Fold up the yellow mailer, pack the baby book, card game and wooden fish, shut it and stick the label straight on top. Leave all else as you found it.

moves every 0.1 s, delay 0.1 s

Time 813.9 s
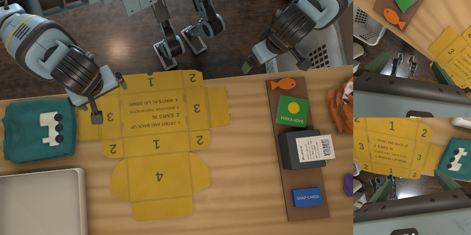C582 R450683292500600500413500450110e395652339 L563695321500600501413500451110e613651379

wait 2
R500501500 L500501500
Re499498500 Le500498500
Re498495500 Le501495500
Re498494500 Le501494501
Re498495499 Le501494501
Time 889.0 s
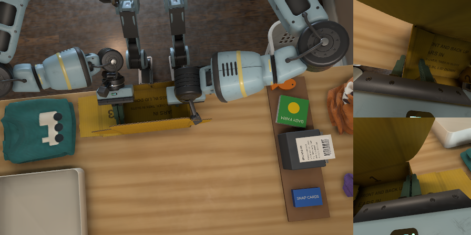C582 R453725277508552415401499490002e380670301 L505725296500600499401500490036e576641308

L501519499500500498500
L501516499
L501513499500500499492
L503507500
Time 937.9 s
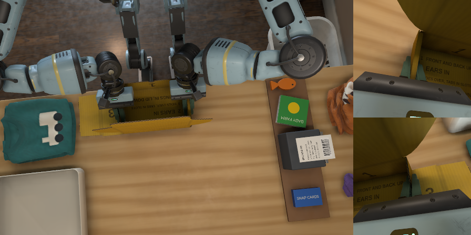C582 R453729278507572431401500489002e377666301 L510732289506581442401500490009e573650307

R500493514510500501500
R498494519515500502500
R498497520518500502500e497487497
R497500520519500502500
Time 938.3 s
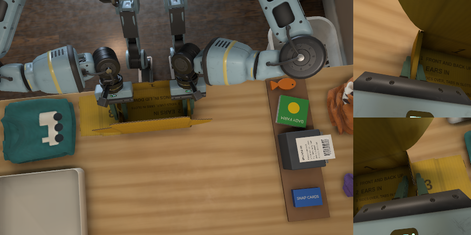C582 R453727286506584447401500489022e376662300 L510732289505581442401499490009e573650307

R498501520519500502500
R498502521519500502500
R498502519518500502500
R499502511511500502500
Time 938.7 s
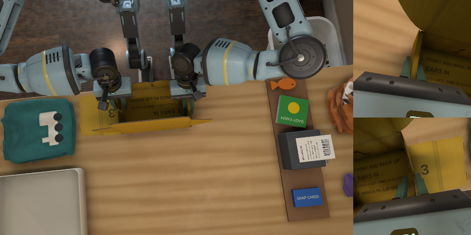C582 R452727295503596472401500489022e375660300 L510732289505581442401499490009e573650307

R500501503504500501500
hold
R500500499500500500497
hold
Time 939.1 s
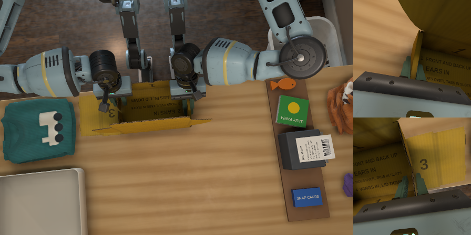C582 R451727296503597475401500489018e375660300 L510732289505581442401499490009e573650307

R500500499500500500497
hold
R501500499500500500497
hold
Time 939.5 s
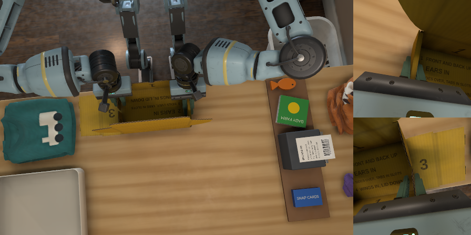C582 R451727296503597475401500489013e375660300 L510732289505581442401499490009e573650307

R500501499500500500497
R500501499
R500500499500500500497
hold
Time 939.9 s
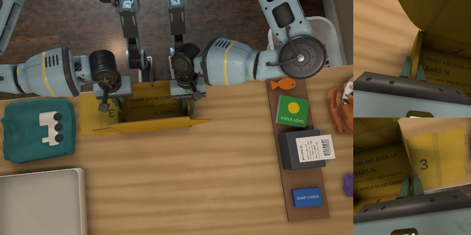C582 R451727296503597475401500489003e375660300 L510732289505581442401499490009e573650307

R500500499500500500497
hold
R500501499501500500500
R500504498506500501507
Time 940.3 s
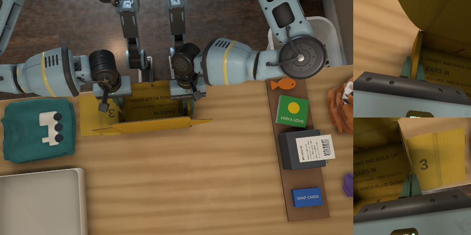C582 R451727296503597475401500489002e375660300 L510732289505581442401499490009e573650307

R500505497511500502500e503495498
R500504497
R501502498503500501507
hold
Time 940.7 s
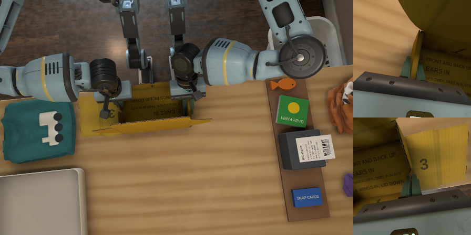C582 R451728296502599485401500488002e375659300 L510732289506581442401500489009e573650307

hold
hold
hold
R500501499501501500519 L501505501499500499513
R500498500 L500499501500500499500
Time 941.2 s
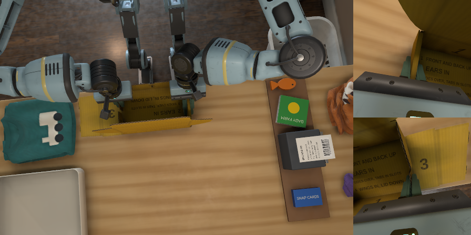C582 R452729296502599485401500489017e375659300 L510732289506582442401500489016e573650307

R500485499503500501500 L500499503505500500500
R500471499506500501500 L499500505511500502500
R500465498508500501500 L499501507515500502500
R499466497508500500500 L499502507516500502500
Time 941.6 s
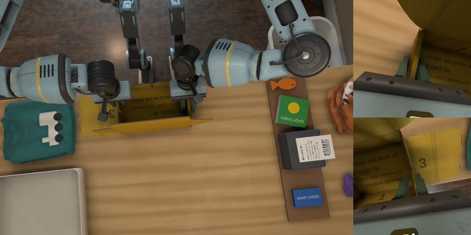C582 R452718295501600493401500489021e375653299 L510731292505589455401500489022e575646308

R490472495506500498500e486482505 L499502507517500502500
R481478493504500496494 L500502507517500502500
R473486492503500495500 L499502507517500502500
R469492491502500494495 L499502508517500501500
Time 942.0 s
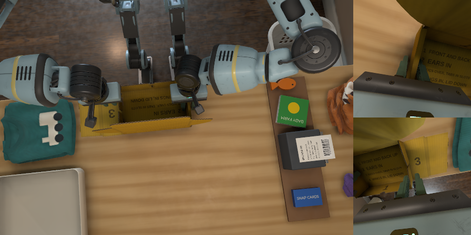C582 R444708292506600500401506489015e365647304 L509732295502598479401500489022e577644309

R467496491501500493500 L499502507516500501500e499496499
R467497491501500493500 L499502506515500502478e498497499
R467498492501500493500 L499501504510500502500
R467499492501500493496 L500501502
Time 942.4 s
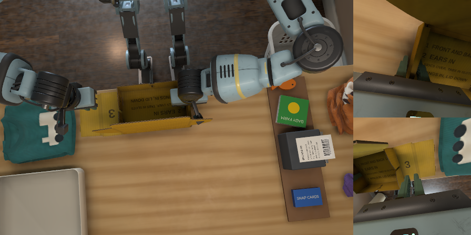C582 R430706288517599501402517489011e350647317 L509732297500600499401500489022e577642308

R466502494501500493500 L500503501
R466504496501500493495 L500503500
R468506496501500493500 L501502500500500504500
R471510497501500493500 L502501500499500508500
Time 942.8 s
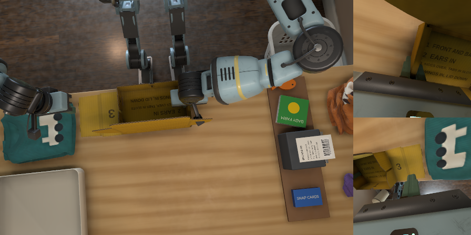C582 R416707286527596502404527489000e340647331 L509733297497600499401497489009e578643309

R484516498501500493500 L502501500499500511500
R496522500501500493500 L502501500499500511500
R503524500500500493500 L502500500499500511500
R505523500500500493500e500504501 L501500500499500510500
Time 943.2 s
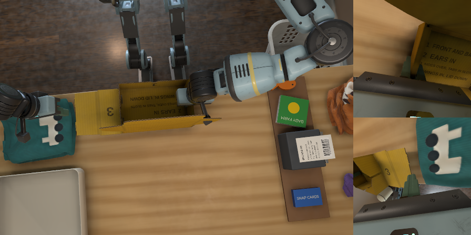C582 R412716285538593503408538490000e338650337 L510733297482598497402481489009e587645315

R514512502501500491500 L500500500499500506500
R521500502501500489500 L500500500
R517488502501500492500 L500500500500500499500
R510479502500500497510 L499500500501500496500
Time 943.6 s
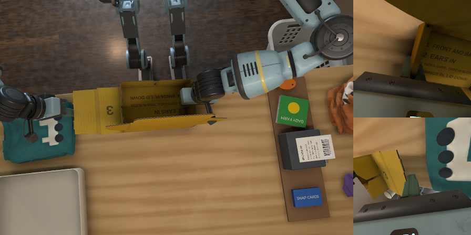C582 R418718286549587505413549490000e338651336 L510733297477597497403477489009e590646317

R509478502500500499506 L498500500501500493500
R510484501500500500507 L498500500501500490500
R511492501 L498500499501500489500
R510498501500500500512 L499501500501500489500
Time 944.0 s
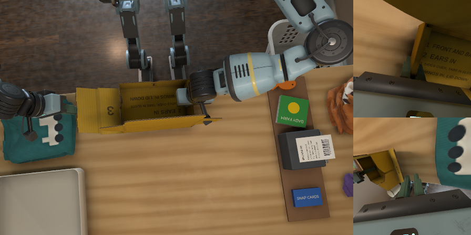C582 R423710287550587504414550490011e338649335 L509733297490599498401489489009e583644312

R509501501 L500501500501500492500
R509501501500500500511
R510500501 L500502500500500497500
R512500501500499500513 L499503500500500496500
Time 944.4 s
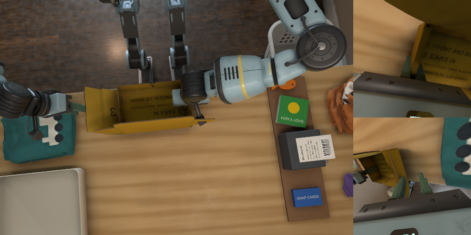C582 R427710287550587504414550490033e340650332 L509733297498600499401498489009e578644309

R513501501 L499504500
R513502501500500500515
R516506502
R519511502500500500517e509503486
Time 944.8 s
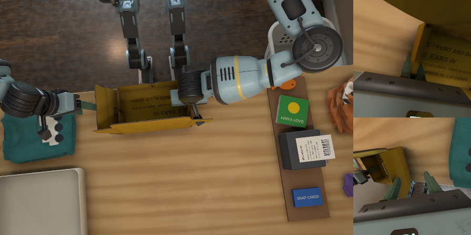C582 R432711288550587504414550490061e342652328 L509733297500600499401500489009e577643308

R520515502501500499500
R520517501500500499507
R520516502500500498500
R520512502500500498493
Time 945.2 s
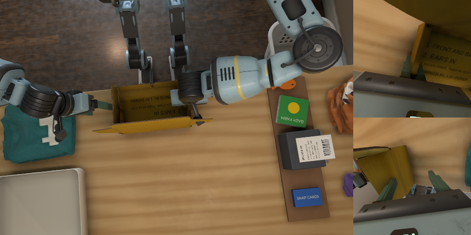C582 R441717289551586505415552490082e347655322 L509733297500600499401500489009e577644308

R520508502
R521506502500500503477
R521503502499500507500
R519502502499500511481
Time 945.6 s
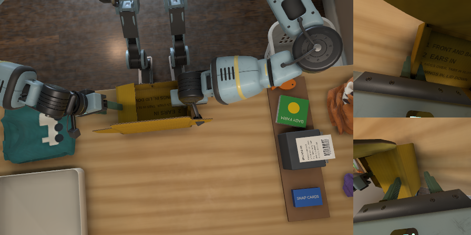C582 R449719290549587504413549490056e353657316 L509733297500600499401500489009e577644308

R517502502499500514500
R512503501499500517493e533492471
R507502500498500519500
R503503499497501520500
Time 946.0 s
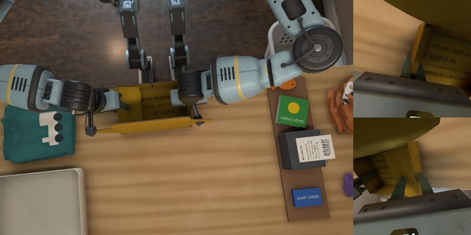C582 R455719291528596503405528489035e365654305 L509733297500600499401500489009e577643308

R502506499497501519500
R501507499498500518500
R500505499499500512500
hold
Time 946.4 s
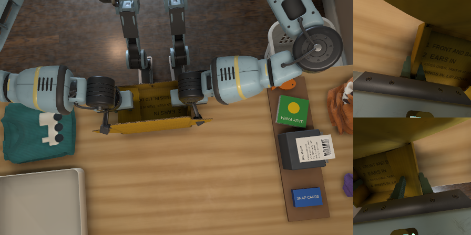C582 R455721290504600500401504489036e378652297 L509733297500600499401500489009e577644308

hold
R500510499500500501500
R500517499500500503500
R500520500500500503500
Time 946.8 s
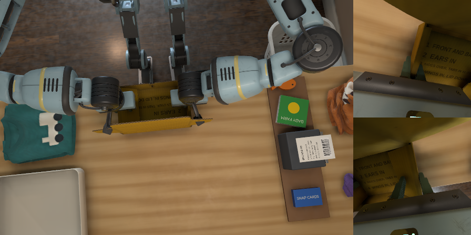C582 R455724290501600499401501489036e379654297 L509733297500600499401500489009e577644308

R500520500
R501518500e504506500
R500515500500500500490
R499509500500500500490
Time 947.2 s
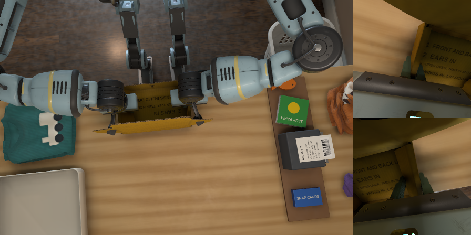C582 R455730290499600499401499489029e381656297 L509733297501600499401501489009e577643309

R499505500500500499490
R499504500500500500490
R500504500500500500490
R501504500500500501490
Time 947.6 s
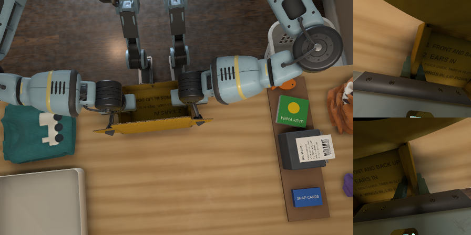C582 R454730290501600499401501489024e380656297 L509733297501600499401501489009e577643309

R501504500500500501490
R499503500501500498490
R498503500501500495500
R497502500501500494490
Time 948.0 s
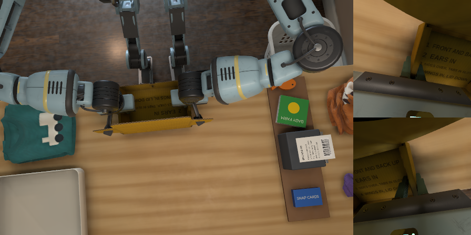C582 R454730290506600500401506489019e376657299 L509733297501600499401501489009e577643309

R497502500501500494490
R497502500500500499492
R498502500500500505493
R498502500500500508493
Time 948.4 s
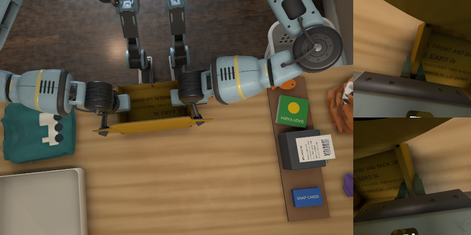C582 R453730290507600500401507489012e375657300 L509733297500600499401500489009e577643309

R498502500499500508494
R498502500499500505495
R499501500500500501495
hold
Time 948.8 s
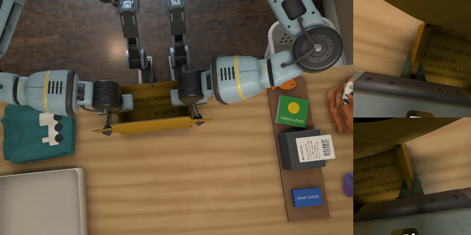C582 R452730290500600499401500489008e378656298 L509733297500600499401500489009e577643309

hold
R500502500500500500508 L499502500500500500515
L499501504
R500503500 L497502518
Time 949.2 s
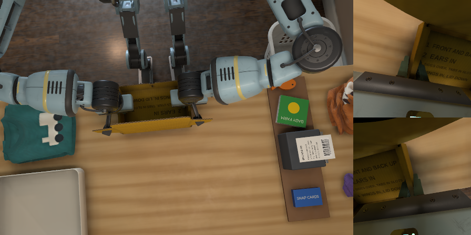C582 R452730290500600499401500489009e378656298 L509733298501600499401501490024e577643308

L495505531
R500505500 L495509529498499500500e496506498
R500506500 L497510518496499500500
L498507508493500500500
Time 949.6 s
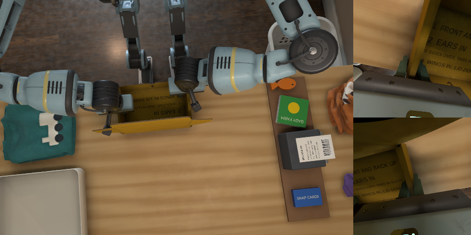C582 R452730290500600499401500489009e378656298 L507735307501600497401500489023e576645308

R500506500 L499507506492501499500
L499507505492501498500
L500506504492500499500
L500506503496500499500
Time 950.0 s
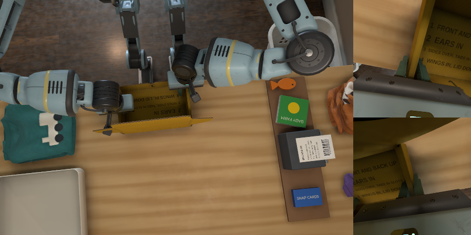C582 R452731290500600499401500489009e378656298 L507735309501598481401499488023e575647308

L500507503
L500507503501501499500
hold
hold
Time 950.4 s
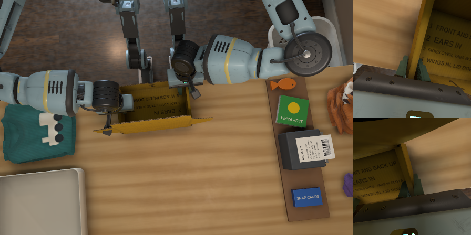C582 R452731290500600499401500489009e378656298 L507735309502598479401499489023e574647307

R500508500 L500507502500501499500
R500511500 L500506502498501499500
R500511500501500500500 L500506502497500499500
L500506502497500499500
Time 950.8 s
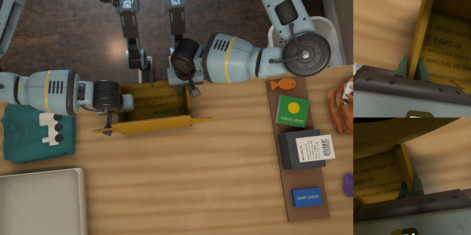C582 R452731290500600499401500488009e378657298 L507735309502597474401499488023e573648307

L500506502498501499500
hold
hold
R500504500500501500514 L500503501
R500498500500500500518 L499497501501500499503
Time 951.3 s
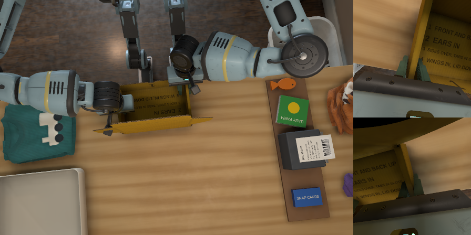C582 R452732290500600499401500489009e378657298 L507735309502596472401499489023e573648307

R501478500e498485498 L499478501
R500455501500500500522e497473497 L500456500500501500504
R496447501500498499500e490471501 L504447500e510458506
R489453500501495499525e483475506 L510452500501501499517
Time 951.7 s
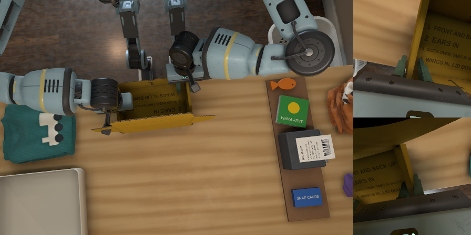C582 R452719290500600499401500488012e376648298 L507722309502596473401499489030e575637308

R475467495500490498500e471481515 L526470498502502499500
R464479493499485496504 L543488496504504500518
R459484492499482496500 L552498495504504500500
R457486491499481496503 L554501496504504500517
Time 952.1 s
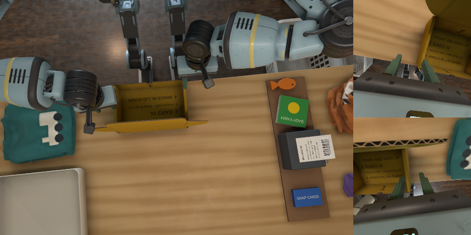C582 R440706288505600498405504471037e361642307 L520711308501597476400500493062e594629322

R457487489500481496500 L554502496503505499500
R458488486500481496503 L553502495503505499518
R460489482499482496500 L553502495504505499500e536513556
R460490479499482497503e481496524 L553502496504505500517e530519556
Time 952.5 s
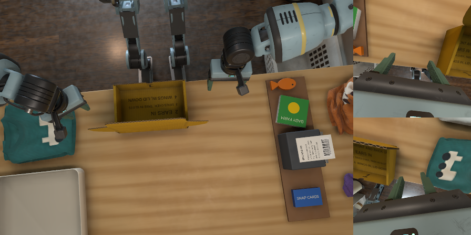C582 R422700282512599499417510445043e347641321 L543712306500598481400500500095e613633346

R461491478499481497500e486496519 L554502496504504500500
R461491476498481496504e490497515 L550501496503504499500
R461493477499481496500 L531501498502503499500
R463492478499482497500 L511500499
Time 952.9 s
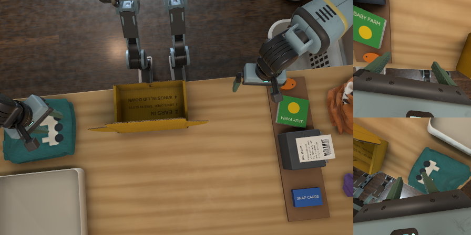C582 R405696273518598501436513425050e342640328 L565712304499599485400499506110e619638364

R477495486499489498500
R492499495
hold
hold
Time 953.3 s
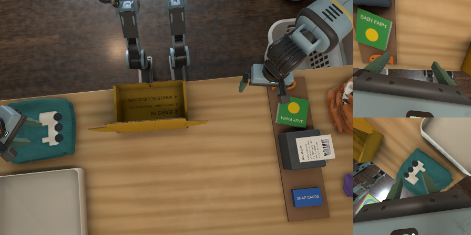C582 R397694268521598503447514417050e341640329 L565712304499599486400500507110e619638364

hold
hold
B501503499
B502509498
B503516497
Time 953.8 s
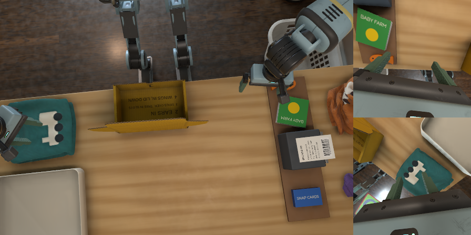C582 R397694268521598503446514417050e342640329 L566712304499599486400500507110e621638363

B503522496
B504527495
B505531494
B506533493
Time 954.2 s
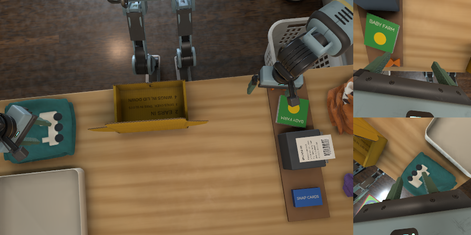C582 R406694268521598502445514417050e353640330 L575712302499599486400500509110e632638360

B507534493
B507535493
B506534493
B505531494
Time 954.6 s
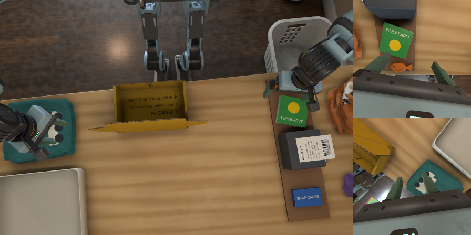C582 R419694268521598502444514419050e367640331 L588712298498599486401500511110e646638355

B504528495
B504523495
B503517496
B502511498
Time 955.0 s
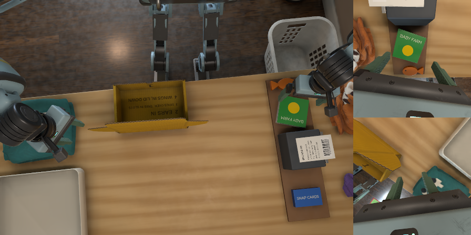C582 R429694268520598502442513420050e376640332 L598712295498599486401500512110e656638352

hold
hold
hold
hold
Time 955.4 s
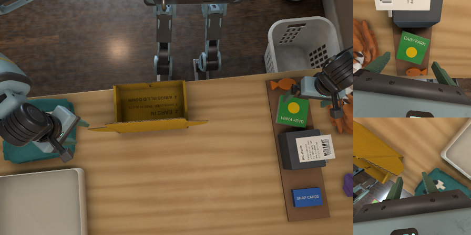C582 R430694268521598502442514420050e377640332 L600712294498599486401500512110e657638351

hold
L500519495500503500500
L499537491500506500500
L499541491501506500500e494512482
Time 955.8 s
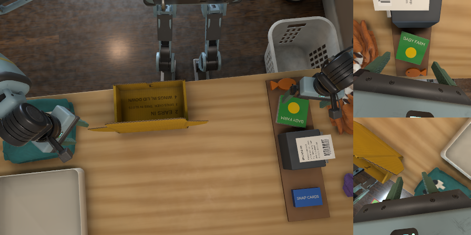C582 R430694268521598502442513420050e377640332 L600718293498599486401500515110e656639348

L499535492500504500500
L499528495
L500521497
L500511499
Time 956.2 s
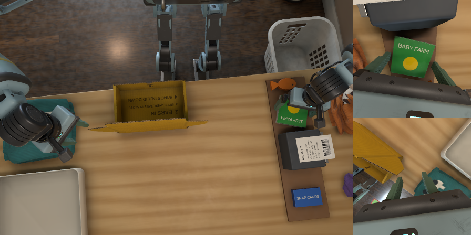C582 R430694268521598502442513420050e377640332 L599732290497599486402500520110e654644342

L500503500
hold
L500500500500500500496
hold
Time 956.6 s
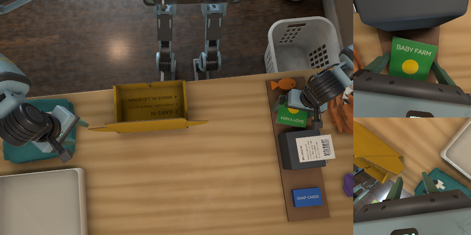C582 R430694268521598502442514420050e377640332 L599733290497599486402500520106e654644342

L500500500500500500496
hold
L500500500500500499496
hold
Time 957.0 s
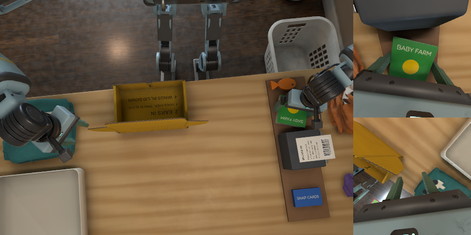C582 R430694268521598502442514420050e377640332 L599733290497599486402500520100e654644342

L500500500500500500496
hold
hold
hold
L501478503
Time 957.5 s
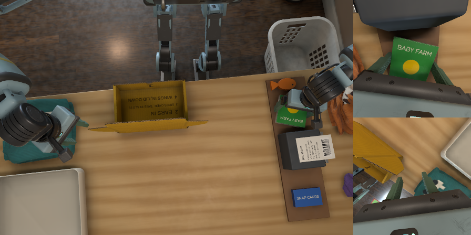C582 R430694268521598502442514420050e377640332 L599733290497599486402500520099e654644342

L502455507500499500500
L499445510500498500500
L493449511500497500500
L475465508501496500500e496488489
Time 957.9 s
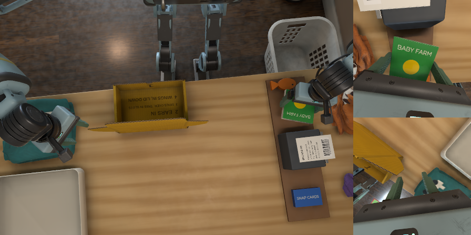C582 R430694268521598502442514420050e377640332 L599715293497599486402500518099e657640350

L457482504501496500500e487484464
L447493501500497500500
L445498501500497500500
L445499502500497501500
